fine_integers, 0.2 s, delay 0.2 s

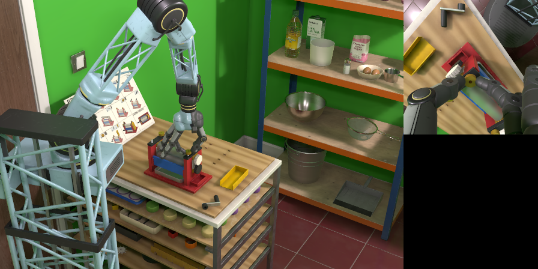R 428 -277 191, -1 2 -100, -46 89 2, 17, tips 0 -22 175, 30 105 172, 0 19 177, -30 99 175. Base. Camera -1330 -820 1347, 83 23 -51, 27 -96 0
42824,-27725,19062,7504,-30476,-318,1728,0,-2197,17536,3034,10537,17200,0,1861,17750,-3034,9920,17482,0,0,0

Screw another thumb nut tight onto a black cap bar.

42799,-27689,18753,7606,-30288,-191,274,0,-769,16975,3034,10832,16936,0,-154,16893,-3034,9883,17501,0,0,-2
